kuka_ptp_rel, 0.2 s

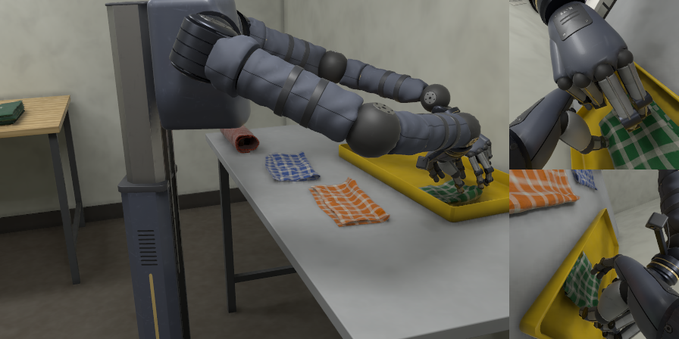R joints 64 17 -80 64 107 -44 -95, 612 45 68, 42 26 -87, -39 92 8, 63, tips 15 8 124, 24 87 125, 6 86 125, -10 40 63, -22 40 57. L joints 67 25 -81 65 83 -38 -42, 678 71 66, 29 5 -95, -33 94 -5, 62, tips 15 -8 125, 24 -85 126, 6 -85 126, -10 -40 65, -22 -40 56. Torso joints 732. Base. Camera 203 -1204 530, -5 95 -32, 100 4 -4

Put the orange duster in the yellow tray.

R: PTP_REL {A1 3.63, A2 3.63, A3 -2.59, A4 9.61, A5 -3.06, A6 1.27, A7 10.35}
R: GRIP(65.5)
R: SET_thumb({thumb_x 0.1, thumb_y 1.6, thumb_z 0.6})
R: SET_ring({ring_x 0.1, ring_y 0.3, ring_z 1.3})
R: SET_little({little_x 0.2, little_y 0.1, little_z 1.2})
L: PTP_REL {A1 2.60, A2 4.10, A3 -0.42, A4 8.74, A5 -2.26, A6 -3.04, A7 6.65}
L: GRIP(65.6)
L: SET_thumb({thumb_x -0.2, thumb_y -1.7, thumb_z -0.3})
L: SET_ring({ring_x 0.1, ring_y 0.3, ring_z 1.1})
L: SET_little({little_x -0.2, little_y 0.1, little_z 1.2})
